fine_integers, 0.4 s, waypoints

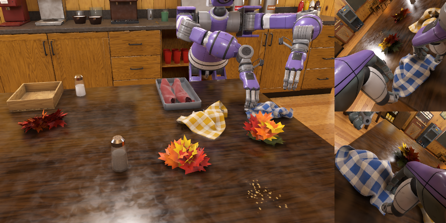R 651 61 786, 6 0 -100, 100 2 6, 29, tips 15 25 124, 21 69 126, 4 69 125, -13 69 121. L 656 204 874, 0 0 -100, -88 48 0, 31, tips 15 -24 124, 21 -70 125, 4 -70 125, -13 -70 122. Base. Camera 1686 -321 1258, -90 1 -44, 2 100 0
65111,6102,78626,21605,22147,667,2922,1495,2481,12421,2129,6923,12559,439,6883,12515,-1276,6948,12146,65593,20402,87448,-16027,27014,37,3115,1506,-2367,12417,2093,-6981,12528,408,-6983,12513,-1264,-7003,12197,0,0,0

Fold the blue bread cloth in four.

65408,6030,77368,21601,22141,696,3105,1505,2367,12420,2127,7011,12559,442,6874,12517,-1274,6955,12145,65592,20415,87421,-16178,26890,11,3137,1494,-2430,12431,2091,-6970,12543,405,-7009,12486,-1266,-6997,12200,-1,6,7
